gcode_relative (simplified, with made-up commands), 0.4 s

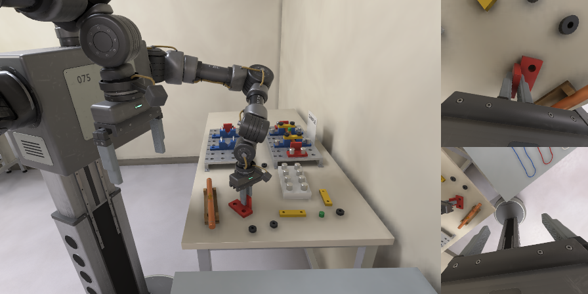R 353 -159 389, 0 0 -100, 0 -100 0, 110. L 414 236 29, 0 0 -100, -50 -87 0, 12. Camera 680 -471 611, -40 81 -43, 90 42 -6

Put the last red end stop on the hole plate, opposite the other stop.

T2 G91 G1 X-37.2 Y53.2 Z16.1 A0.1 B0.1 C7.0 S0.0
